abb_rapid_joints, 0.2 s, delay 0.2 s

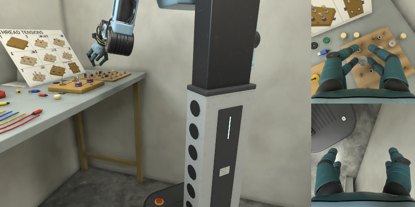R joints -12 5 -13 26 -51 -2 90, 134 -261 528, 22 -1 -98, 88 -42 20, 112, tips 19 -66 131, 19 66 131, -19 66 131, -19 -66 131. L joints 3 11 -4 103 -6 -69 118, 548 304 935, 61 21 -77, 34 -94 0, 20, tips 19 18 131, 19 -17 131, -19 -19 131, -19 19 131. Torso joints 829. Base. Camera -653 503 1076, 86 -40 -31, -42 -91 -1
T_ROB_R: MoveAbsJ [-11.8,5.4,-13.3,25.9,-50.6,-1.7,89.9], vmax, fine, tool0;
T_ROB_R: g_MoveTo 111.7;
T_ROB_R: Set_thumb [18.6,-65.9,131.1];
T_ROB_R: Set_index [18.6,65.7,131.2];
T_ROB_R: Set_middle [-18.6,65.7,131.2];
T_ROB_R: Set_ring [-18.6,-65.8,131.2];
T_ROB_L: MoveAbsJ [3.2,11.1,-4.2,103.3,-6.0,-69.2,117.5], vmax, fine, tool0;
T_ROB_L: g_MoveTo 19.7;
T_ROB_L: Set_thumb [18.6,18.5,131.0];
T_ROB_L: Set_index [18.6,-17.4,130.7];
T_ROB_L: Set_middle [-18.6,-19.0,131.4];
T_ROB_L: Set_ring [-18.6,19.0,131.2];
Set_torso [829.1];
Set_base [0.0,0.0,0.0];

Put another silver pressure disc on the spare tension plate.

T_ROB_R: MoveAbsJ [-11.3,4.6,-10.2,24.8,-52.6,-0.9,88.7], vmax, fine, tool0;
T_ROB_R: Set_thumb [18.6,-65.8,131.2];
T_ROB_R: Set_ring [-18.6,-65.7,131.2];
T_ROB_L: MoveAbsJ [-22.0,19.9,9.1,127.5,10.1,-68.2,108.7], vmax, fine, tool0;
T_ROB_L: g_MoveTo 19.9;
T_ROB_L: Set_thumb [18.6,18.4,130.3];
T_ROB_L: Set_index [18.6,-17.8,130.8];
T_ROB_L: Set_middle [-18.6,-16.0,131.4];
T_ROB_L: Set_ring [-18.6,16.0,130.1];
Set_base [0.1,0.0,0.0];
